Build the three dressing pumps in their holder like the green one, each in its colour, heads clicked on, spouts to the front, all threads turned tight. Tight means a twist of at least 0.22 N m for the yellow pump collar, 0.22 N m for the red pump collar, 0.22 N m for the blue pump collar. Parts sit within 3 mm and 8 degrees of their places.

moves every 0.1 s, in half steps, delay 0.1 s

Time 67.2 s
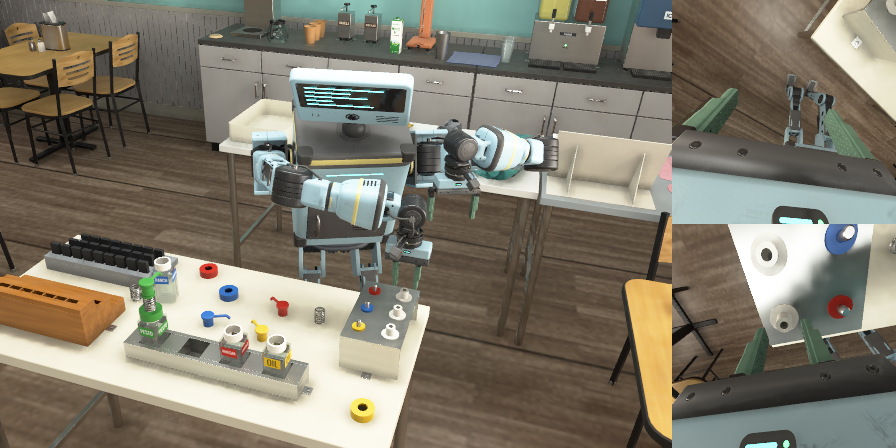C530 R552731575499600500404499529043e477668591 L586704621500600500401500488110e653669655

hold
hold
R498512498
R498522498
R498528500
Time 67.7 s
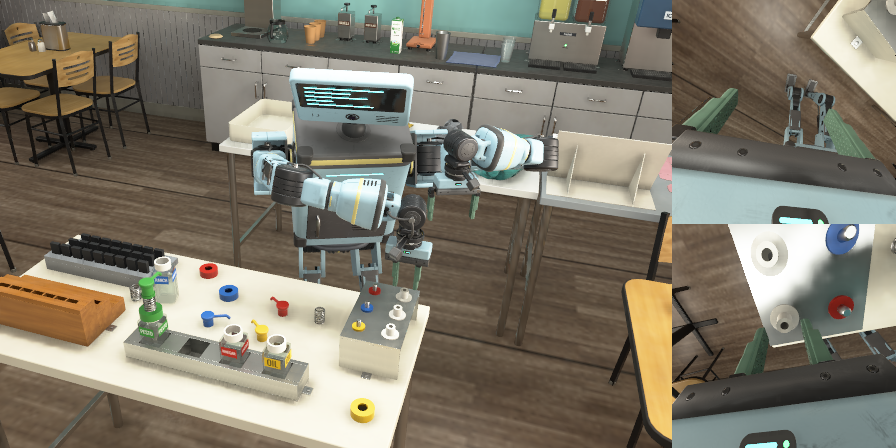C530 R552732575499600500404499528043e477668592 L586704621500600500401500488110e653669655

R500528500
R500524500
R500518500
hold
hold
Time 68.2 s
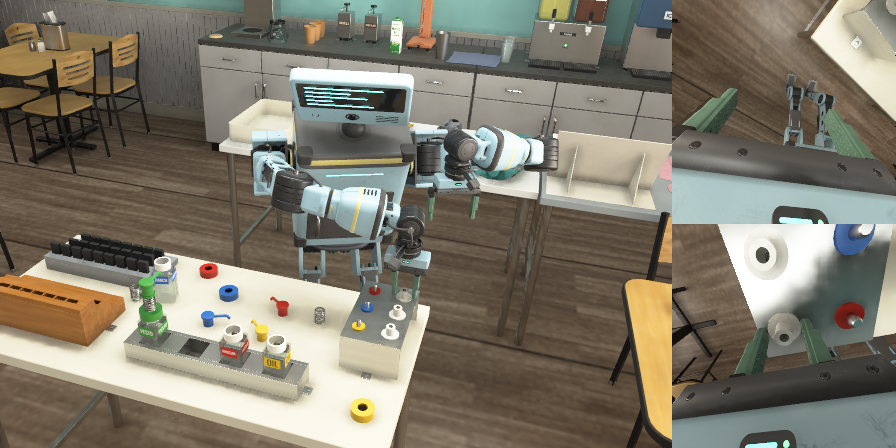C530 R552738575499600500404499528043e477672591 L586704621500600500401500488110e653669655

R500500500502500500472
hold
R500500500500500500500
R500500500
R500498500
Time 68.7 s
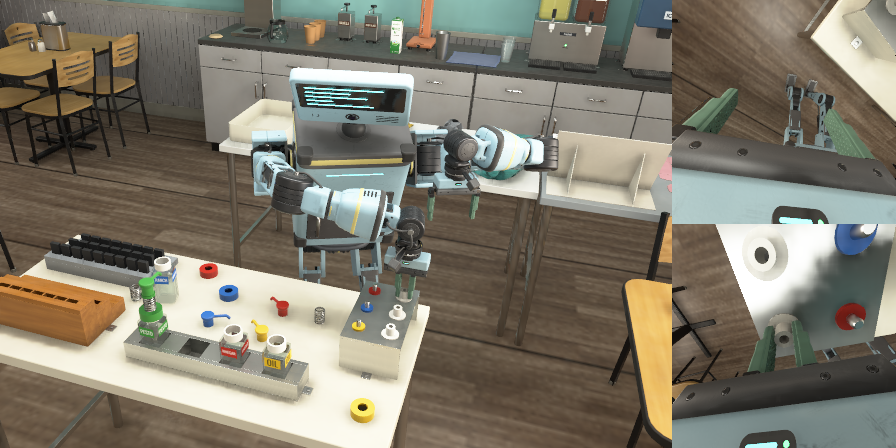C530 R552739575499600501404499528021e477673591 L586704621500600500401500488110e653669655

R500486500
R500466500
R500436500
R500412500e497452510
R500400500e500446516
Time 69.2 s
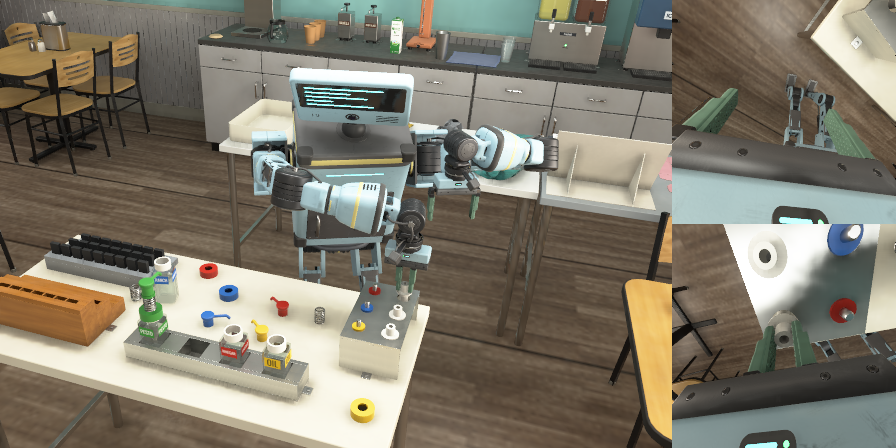C530 R552731575499600501404499528021e477669591 L586704621500600500401500488110e653669655

R498398498e498450518
R481416492
R458438481
R434462467
R413482459
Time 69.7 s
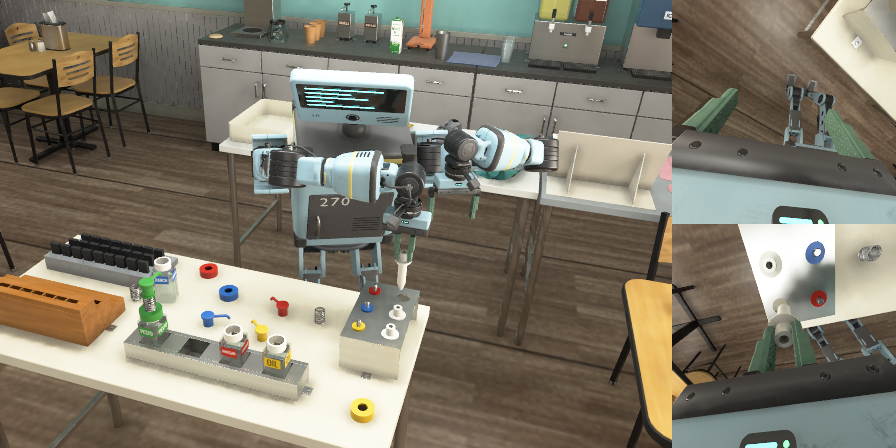C530 R546706572500600500404499528021e470657593 L586704621500600500401500488110e653669655

R403490455e417496489
R401492455e418494496
R403490455e424498498
R401490455e425502501
R401490455e427504505
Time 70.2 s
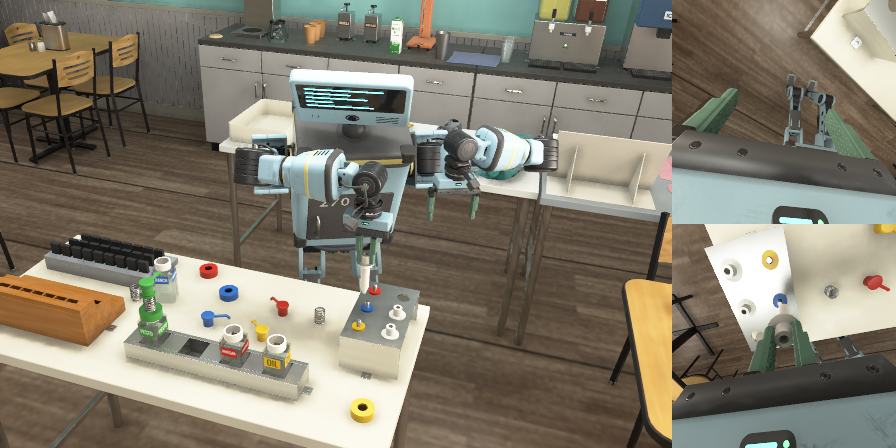C530 R519703560500600501404500528021e447656592 L586704621500600500401500488110e653669655

R403492455e433506507
R403490455e438504510
R403488453
R401490453
R401492455
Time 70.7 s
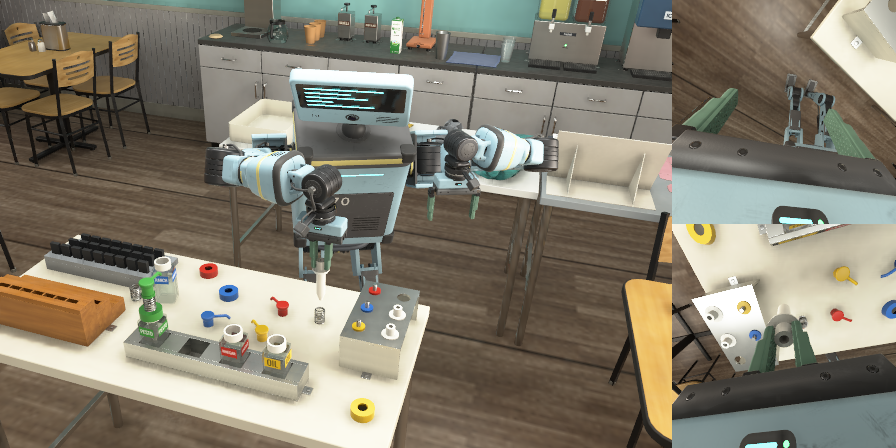C530 R495700548500600501404500528021e433658594 L586704621500600500401500488110e653669655

R401490455
R403490455e466504512
R403490455e475502509
R403490455e481502508
R407496456e487506504
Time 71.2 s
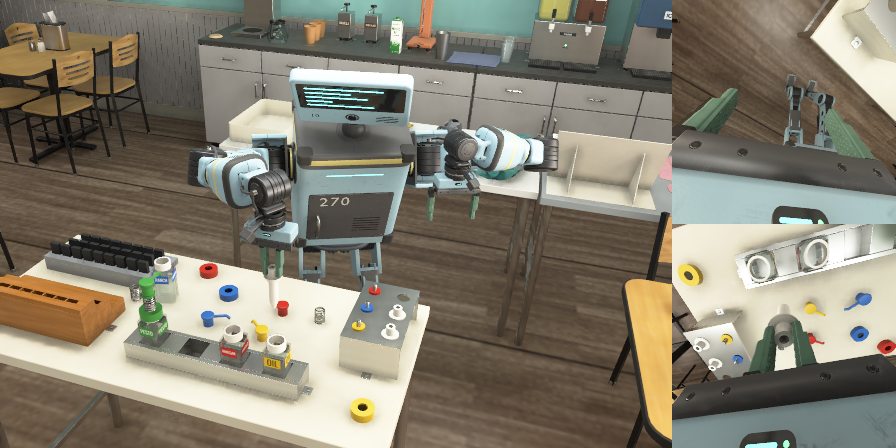C530 R465697535500600501404500528021e422660597 L586704621500600500401500488110e653669655

R416504461e492508501
R437532472e488520496
R460560481e482530498
R481584490e478534501
R496588498
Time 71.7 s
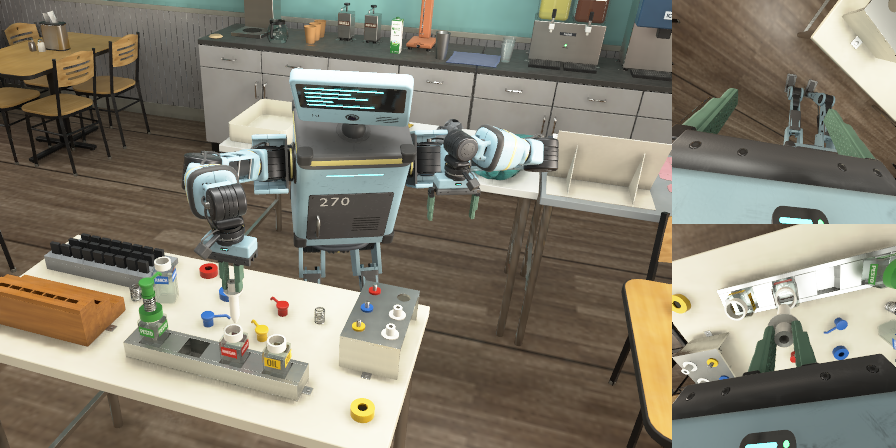C530 R448704527500600501404500528021e419664596 L586705621500600500401500488110e653669655

R500570500
R502546500
R502524500
R500512500
hold
